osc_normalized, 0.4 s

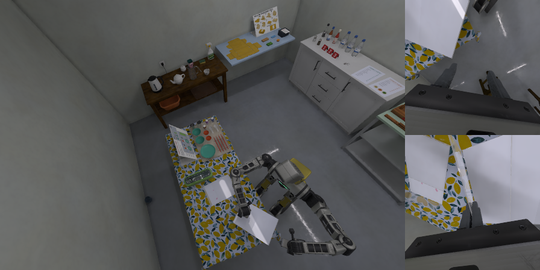R 495 -90 207, 6 -18 -98, -30 93 -19, 2. L 419 270 338, 0 0 -100, -47 88 0, 70. Base. Camera 649 5 1770, -22 -48 -85, -76 63 -16

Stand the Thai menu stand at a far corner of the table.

[-0.002, -0.007, 0.003, 0.000, 0.000, 0.000, 0.99, 0.003, -0.003, 0.003, 0.000, 0.000, 0.000, -0.27, -0.003, 0.000, -0.208]
